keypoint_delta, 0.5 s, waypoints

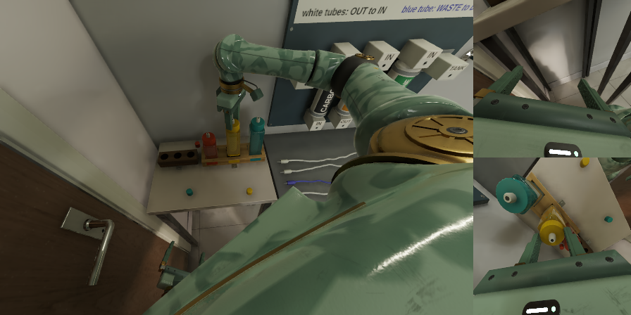R -13 405 447, 1 100 -2, -40 -2 -92, 47. L -177 701 92, 5 39 92, 86 46 -24, 110. Base. Head -39 54. Camera 1427, 0 81 59, 100 0 0

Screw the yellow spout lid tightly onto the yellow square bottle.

R499507498497500497502501508 L500500500 B500500500
